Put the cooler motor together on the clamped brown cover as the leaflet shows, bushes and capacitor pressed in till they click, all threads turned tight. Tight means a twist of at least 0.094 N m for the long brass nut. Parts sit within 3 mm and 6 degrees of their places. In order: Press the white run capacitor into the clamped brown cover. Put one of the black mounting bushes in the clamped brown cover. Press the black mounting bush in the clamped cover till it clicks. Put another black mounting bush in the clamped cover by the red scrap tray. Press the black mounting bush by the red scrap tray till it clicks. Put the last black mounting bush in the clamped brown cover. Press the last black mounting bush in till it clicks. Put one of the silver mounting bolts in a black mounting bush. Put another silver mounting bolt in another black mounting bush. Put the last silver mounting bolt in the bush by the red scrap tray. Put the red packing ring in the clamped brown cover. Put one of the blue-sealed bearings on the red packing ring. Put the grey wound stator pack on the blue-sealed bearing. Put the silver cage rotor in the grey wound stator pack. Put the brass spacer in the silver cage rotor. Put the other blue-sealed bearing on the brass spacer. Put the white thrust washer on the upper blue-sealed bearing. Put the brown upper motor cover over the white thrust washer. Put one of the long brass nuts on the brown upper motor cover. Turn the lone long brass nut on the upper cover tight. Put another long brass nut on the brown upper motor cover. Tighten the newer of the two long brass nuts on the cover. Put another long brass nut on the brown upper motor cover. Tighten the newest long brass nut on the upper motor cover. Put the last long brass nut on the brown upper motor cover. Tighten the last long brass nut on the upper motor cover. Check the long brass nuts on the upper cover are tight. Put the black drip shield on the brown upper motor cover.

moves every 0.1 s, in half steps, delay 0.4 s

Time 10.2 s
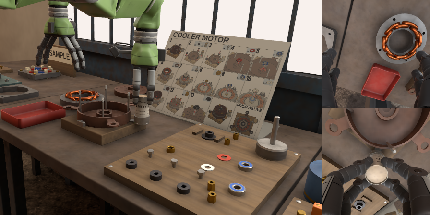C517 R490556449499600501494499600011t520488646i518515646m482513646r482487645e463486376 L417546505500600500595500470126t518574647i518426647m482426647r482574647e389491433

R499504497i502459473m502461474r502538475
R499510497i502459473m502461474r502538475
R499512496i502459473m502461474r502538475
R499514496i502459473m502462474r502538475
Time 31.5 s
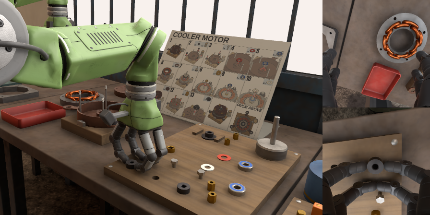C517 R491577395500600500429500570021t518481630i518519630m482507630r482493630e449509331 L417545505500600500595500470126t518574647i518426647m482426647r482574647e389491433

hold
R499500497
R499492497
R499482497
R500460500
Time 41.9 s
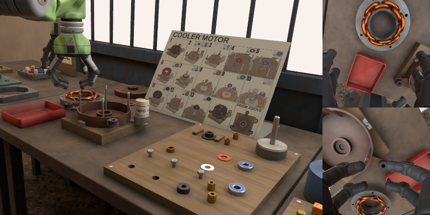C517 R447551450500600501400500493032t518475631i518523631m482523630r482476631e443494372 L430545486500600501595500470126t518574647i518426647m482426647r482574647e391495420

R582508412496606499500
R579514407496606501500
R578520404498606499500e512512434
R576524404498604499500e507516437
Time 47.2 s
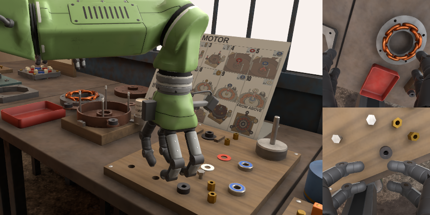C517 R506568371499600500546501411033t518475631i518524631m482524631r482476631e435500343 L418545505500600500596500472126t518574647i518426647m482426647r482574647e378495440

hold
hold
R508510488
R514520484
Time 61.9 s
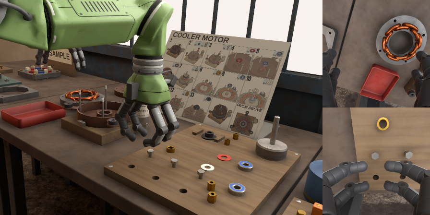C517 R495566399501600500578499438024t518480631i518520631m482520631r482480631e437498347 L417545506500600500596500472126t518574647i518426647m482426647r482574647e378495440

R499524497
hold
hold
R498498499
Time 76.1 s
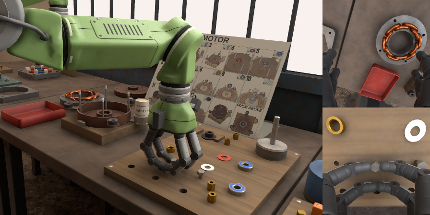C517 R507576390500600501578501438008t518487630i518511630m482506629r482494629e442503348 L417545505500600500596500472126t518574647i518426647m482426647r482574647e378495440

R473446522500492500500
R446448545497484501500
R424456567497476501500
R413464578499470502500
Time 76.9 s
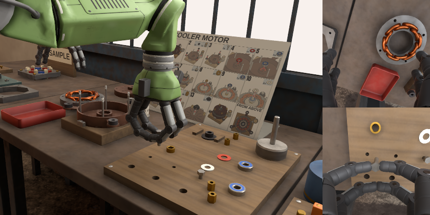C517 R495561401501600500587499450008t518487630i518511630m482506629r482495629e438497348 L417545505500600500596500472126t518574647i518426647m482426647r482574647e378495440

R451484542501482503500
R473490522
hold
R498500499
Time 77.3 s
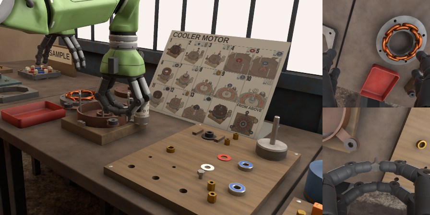C517 R478556416501600499594499467008t518487630i518511630m482506629r482495629e437496351 L417545506500600500596500472126t518574647i518426647m482426647r482574647e378495440

hold
R498502499
R501516503502500507500
R502530507502498511500
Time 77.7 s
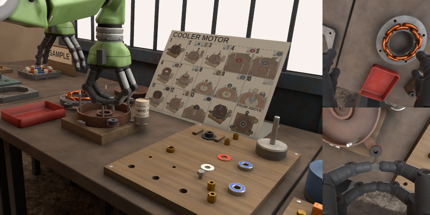C517 R472554422500600500597500475008t518487630i518511630m482506629r482495629e437494353 L417545506500600500596500472126t518574647i518426647m482426647r482574647e378495440

R502530507504500508500
R499524502
R499520497
R499518497
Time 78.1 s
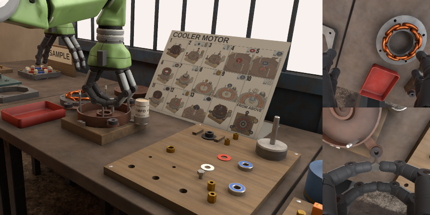C517 R472555423498600500597502475008t518487630i518511630m482506629r482495629e437495354 L417545506500600500596500472126t518574647i518426647m482426647r482574647e378495440

R499520497
R499524497
hold
R499504497
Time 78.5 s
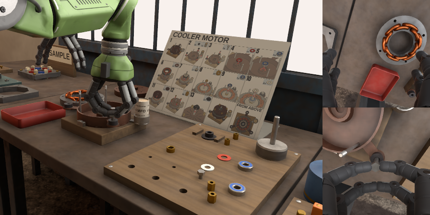C517 R472562424494600501597506475008t518487630i518511630m482506629r482495629e438497355 L417545506500600500596500472126t518574647i518426647m482426647r482574647e378495440

hold
hold
Rt500505497i500492496m500493496r500507496
Rt500502499i500497499m500498499r500502499
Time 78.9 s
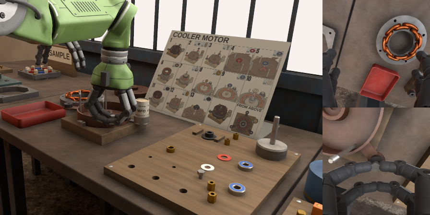C517 R472566424494600501597506475008t518487630i518511630m482506629r482495629e438498355 L417545506500600500596500472126t518574647i518426647m482426647r482574647e378495440

Rt500499500i500501500m500501500r500499500
Rt500499500
Rt500498500i500502500m500502500r500498500
Rt500498500i500502500m500502500r500498500
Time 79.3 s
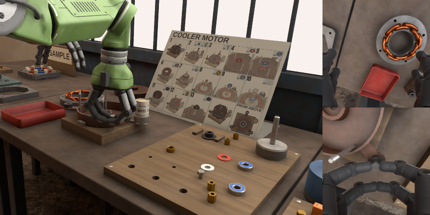C517 R472565424495600502597506475008t518487630i518511630m482506629r482495629e438498355 L417545506500600500596500472126t518574647i518426647m482426647r482574647e378495440

Rt500494500i500506500m500507500r500493500
Rt500494500i500508500m500511501r500488501
Rt500497500i500505500
hold
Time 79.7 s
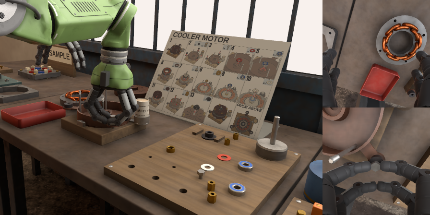C517 R472565424495600502597506475012t518485631i518514631m482508630r482493630e438498355 L417545506500600500596500472126t518574647i518426647m482426647r482574647e378495440

hold
R510478491500488500500
R524462481500470500500
R549468464501438498500
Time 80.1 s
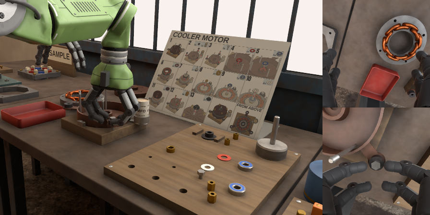C517 R472565424495600502597506475024t518480631i518520631m482518631r482482631e438498355 L417545506500600500596500472126t518574647i518426647m482426647r482574647e378495440

R570486450501410498500
R581500444499398497500
R583504444499396497500
R580508447501394498500
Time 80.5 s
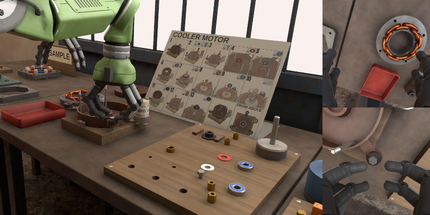C517 R475561421495600501599506491024t518480631i518520631m482519631r482480631e439497354 L417545506500600500596500472126t518574647i518426647m482426647r482574647e378495440

R577508451501394498500
R574508452501394496500
R572508453503394497500
R569508454503394499500
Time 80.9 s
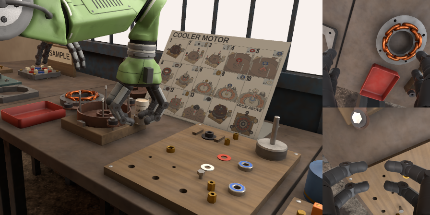C517 R491560411496600498584504553024t518480631i518520631m482520631r482480631e442500354 L417545506500600500596500472126t518574647i518426647m482426647r482574647e378495440

R566508455503394499500
R563510454503394499500
R558508455503396499500
R548506460501410498500
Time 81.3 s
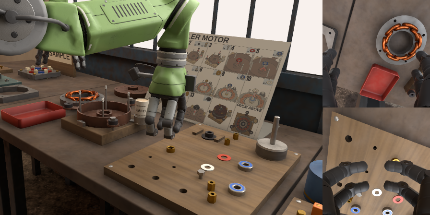C517 R509563399499600498511502599024t518480631i518520631m482520631r482480631e449505354 L417545506500600500596500472126t518574647i518426647m482426647r482574647e378495440

R537504468501428498500
R519502481501458498500
hold
hold
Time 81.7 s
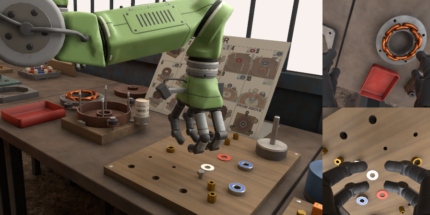C517 R521565391499600500446500584024t518480631i518520631m482520631r482480631e454507354 L417545506500600500596500472126t518574647i518426647m482426647r482574647e378495440

R498498499
R500502500
R500520500
R498538499501502498500
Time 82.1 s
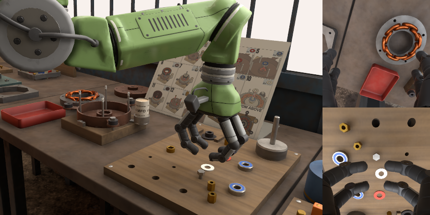C517 R526565386499600500421499561024t518480631i518520631m482520631r482480631e457508353 L417545505500600500596500472126t518574647i518426647m482426647r482574647e378495440

R496546499
R499540497
R499524497
hold
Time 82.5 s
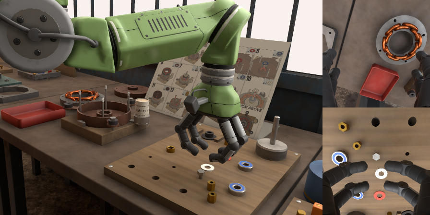C517 R526567387500600500421500562024t518480631i518520631m482520631r482480631e457508353 L417545505500600500596500472126t518574647i518426647m482426647r482574647e378495440

hold
hold
Rt500506500i500495500m500495500r500505500
R498500499
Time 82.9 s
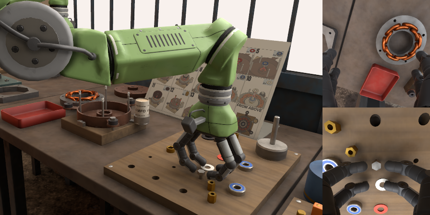C517 R526575387500600500422500562024t518480631i518520631m482520631r482480631e456511353 L417545505500600500596500472126t518574647i518426647m482426647r482574647e378495440

Ri500495500m500495500r500505500
Rt500503500i500495500m500495500r500505500
R498498499i500495500m500495500r500505500
Rt500503500i500495500m500495500r500505500
Rt500498500i500500499m500495500r500505500
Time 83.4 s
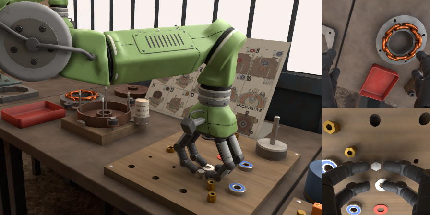C517 R526576387501600500422500562016t518485631i518517631m482516631r482484631e456511353 L417545505500600500596500472126t518574647i518426647m482426647r482574647e378495440

Rm500495500r500505500
Ri500501499m500495499r500505499
Rt500504498i500495498m500497498r500503498
Rt500507497i500491496m500494495r500506495
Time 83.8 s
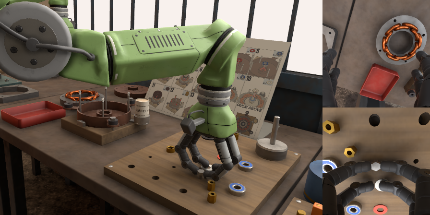C517 R526576387501600500422500562010t518487631i518513632m482510631r482490631e456511353 L417545505500600500596500472126t518574647i518426647m482426647r482574647e378495440

Rt500509496i500488495m500491494r500509494
Ri500489495
Ri500489495
R498496499
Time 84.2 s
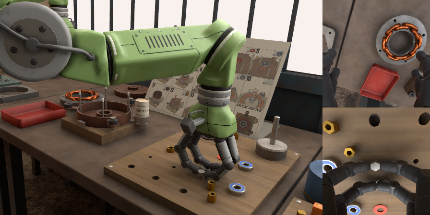C517 R526576387500600500422500562011t518486631i518513630m482507631r482493631e456511353 L417545505500600500596500472126t518574647i518426647m482426647r482574647e378495440

R498486499
R498472499
R492450504
R483436513500496500500
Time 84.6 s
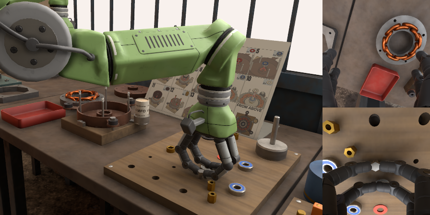C517 R526576387500600500422500562008t518488631i518511630m482506629r482494629e456511353 L417545505500600500596500472126t518574647i518426647m482426647r482574647e378495440

R455434537499490502500
R428440562499484502500
R412454575499480502500
R406464580499478502500
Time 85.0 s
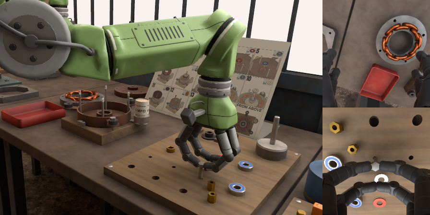C517 R525568388501600500421501562008t518487631i518511630m482506629r482494629e455509353 L417545505500600500596500472126t518574647i518426647m482426647r482574647e378495440

R402470580499478502500
R401472582501478503500
R404472581501478503500
R402472580501478503500
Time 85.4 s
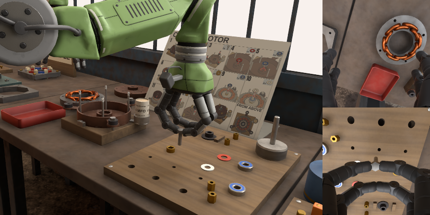C517 R512557399501600500416501554008t518487631i518511630m482506629r482494629e449506354 L417545505500600500596500472126t518574647i518426647m482426647r482574647e378495440

R401472582501478503500
R401472582499478502500e490484541
R402470580499478502500e490484547
R402470580501478503500
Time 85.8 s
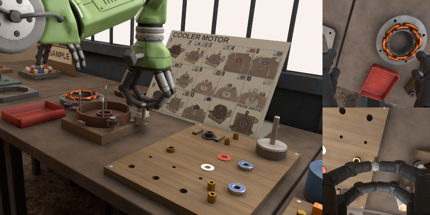C517 R492551416501600500408501539008t518487631i518511630m482506629r482494629e444503357 L417545506500600500596500472126t518574647i518426647m482426647r482574647e378495440

R402470580501478503500
R402472580501478503500
R402476580501480503500
R405488577501480503500
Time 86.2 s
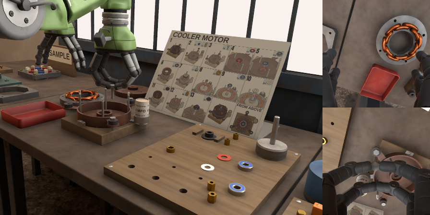C517 R471545434501600499403501524008t518487631i518511630m482506629r482494629e441499365 L417545506500600500596500472126t518574647i518426647m482426647r482574647e378495440

R420526565502482501500
R439562548502486501500
R465570526
R489558507504496501500
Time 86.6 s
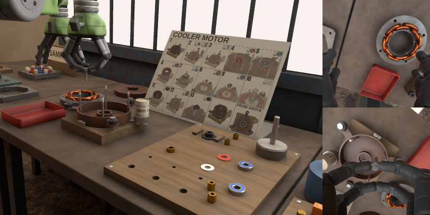C517 R450540452501600499400501508008t518487631i518511630m482506629r482494629e437494378 L417545506500600500596500472126t518574647i518426647m482426647r482574647e378495440

R499534497
hold
R501500496
hold
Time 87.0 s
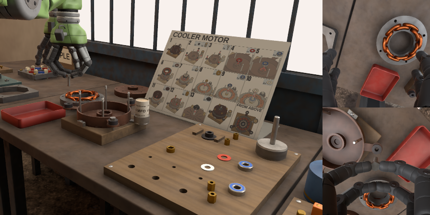C517 R437551463500600498400500498008t518487631i518511630m482506629r482494629e433496387 L417545506500600500596500472126t518574647i518426647m482426647r482574647e378495440

hold
hold
R501516492
R500530487499502497500
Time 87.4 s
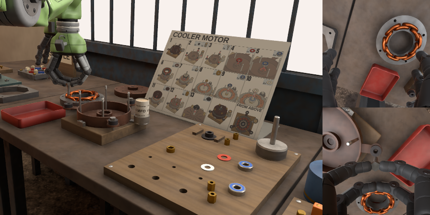C517 R437554463500600500400500497008t518487631i518511630m482506629r482494629e433497386 L417545506500600500596500472126t518574647i518426647m482426647r482574647e378495440

R500530489
R499522496500500500500
R499520497
R501520496
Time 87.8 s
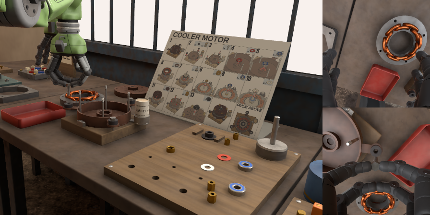C517 R437556462500600499400500497008t518487631i518511630m482506629r482494629e433499385 L417545506500600500596500472126t518574647i518426647m482426647r482574647e378495440

R501520498
R499522497
R499514497
hold
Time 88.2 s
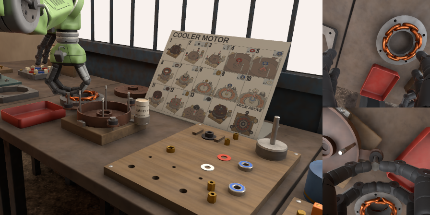C517 R437562462501600499400501498008t518487631i518511630m482506629r482494629e433500385 L417545506500600500596500472126t518574647i518426647m482426647r482574647e378495440

hold
Rt500505497i500491495m500493496r500506496
Rt500502499i500497499m500498499r500502499
Rt500499500i500501500m500501500r500499500
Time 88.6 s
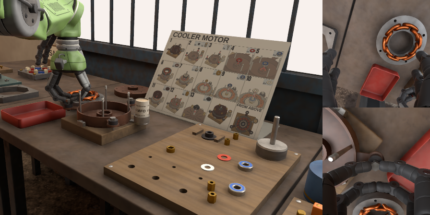C517 R437565462501600499400501498008t518487631i518511630m482506629r482494629e433501385 L417545506500600500596500472126t518574647i518426647m482426647r482574647e378495440

Rt500499500
Rt500498500i500502500m500502500r500498500
Rt500498500i500502500m500502500r500498500
Rt500494500i500505500m500507500r500493500
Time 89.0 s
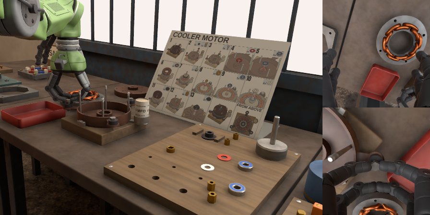C517 R437565462501600499400501498009t518487631i518512631m482506630r482494629e433501385 L417545506500600500596500472126t518574647i518426647m482426647r482574647e378495440

Rt500494499i500507499m500511500r500489500
Rt500497500i500505500m500510501r500490501
hold
hold
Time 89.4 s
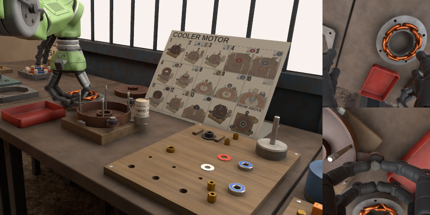C517 R437565462501600499400501498014t518484631i518514631m482509630r482491630e433501385 L417545506500600500596500472126t518574647i518426647m482426647r482574647e378495440

hold
R501496496m500501500
hold
hold
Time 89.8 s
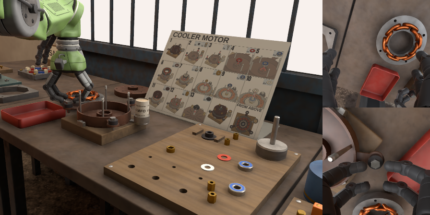C517 R437565462501600499400501498024t518480631i518520631m482519631r482481630e433501385 L417545506500600500596500472126t518574647i518426647m482426647r482574647e378495440

hold
R499474497t500495500i500505500m500505500r500494500
R501446496i500506500m500506500
R509414493e504480501
R522400486m500502500
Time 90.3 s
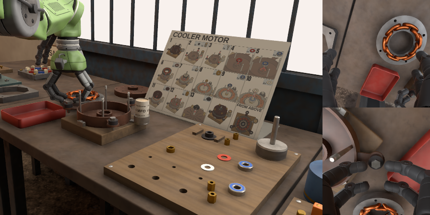C517 R437565461501600499400501498024t518480631i518520631m482520631r482480631e433501385 L417545506500600500596500472126t518574647i518426647m482426647r482574647e378495440

R557420471500502500500
R591460453
R608494445497504501500
R613516442
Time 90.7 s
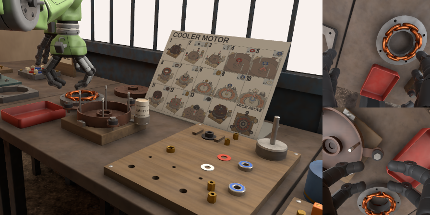C517 R438552461501600500400501498034t518475631i518525631m482525631r482475631e433499384 L417545506500600500596500472126t518574647i518426647m482426647r482574647e378495440

R613528442498504499500
R611528443
R611526443501504498500
R609528443
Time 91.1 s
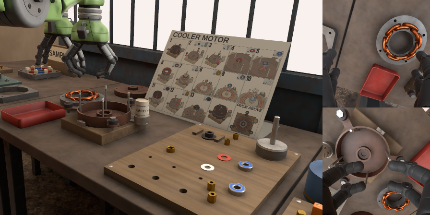C517 R457545451500600500400500500035t518475631i518526631m482525631r482475631e439497379 L417545506500600500596500472126t518574647i518426647m482426647r482574647e378495440

R611528443501504498500
R611528443
R613526444501502498500
R611526443501504498500
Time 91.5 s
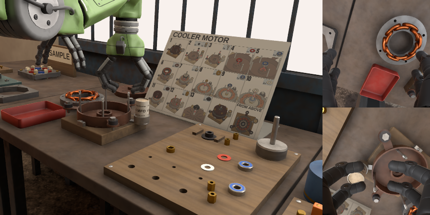C517 R484552438500600500400500503035t518475631i518526631m482526631r482475631e448502371 L417545506500600500596500472126t518574647i518426647m482426647r482574647e378495440

R611528443
R610526445501504498500
R610526445
R603524447499504496500e559496500 Le501498503
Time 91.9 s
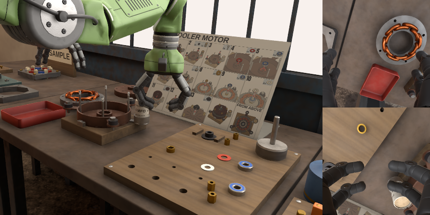C517 R506557428499600500400499504035t518475631i518526631m482525631r482475631e454503370 L417545506500600500596500472126t518574647i518426647m482426647r482574647e378495440

R582518459
R557512471
R531504485
R508500494501500498500
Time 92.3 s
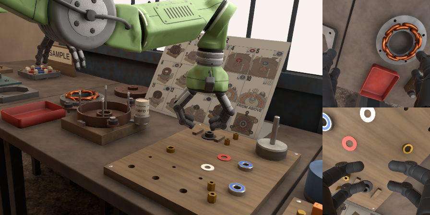C517 R529564416499600500400499507035t518475631i518526631m482525631r482475631e467502369 L417545506500600500596500472126t518574647i518426647m482426647r482574647e378495440

hold
hold
hold
hold
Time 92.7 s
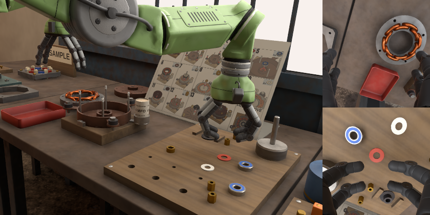C517 R540566411500600500400500508035t518475631i518526631m482526631r482474631e475501369 L417545505500600500596500472126t518574647i518426647m482426647r482574647e378495440

hold
R497498501
hold
hold
hold
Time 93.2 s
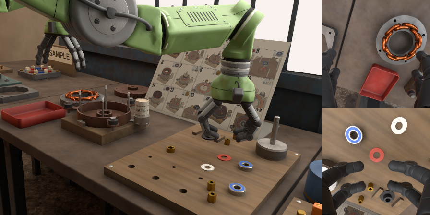C517 R540566411500600500400500508035t518475631i518526631m482526631r482474631e475501369 L417545505500600500596500472126t518574647i518426647m482426647r482574647e378495440

R497522497
R497544497
R497552497
R499546497
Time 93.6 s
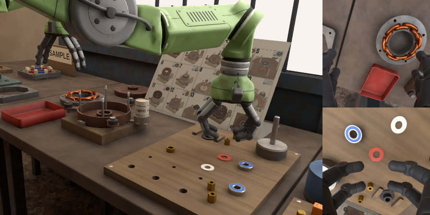C517 R540566411500600500400500508035t518475631i518526631m482526631r482474631e475501369 L417545505500600500596500472126t518574647i518426647m482426647r482574647e378495440

R498528499
hold
R496502499t500499500
hold
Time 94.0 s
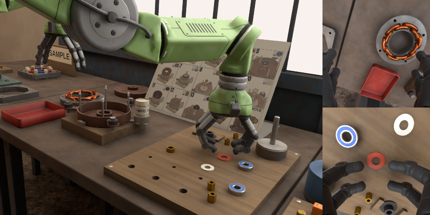C517 R540575411500600500400500508035t518475631i518526631m482526631r482474631e475502369 L417545505500600500596500472126t518574647i518426647m482426647r482574647e378495440

Rt500504500i500497500m500498500r500503500
Rt500510500i500492500m500492500r500508500
Rt500512500i500488500m500488500r500512500
R496500499t500499499i500498499m500498499r500502499
Rt500500498i500495497m500499498r500501498
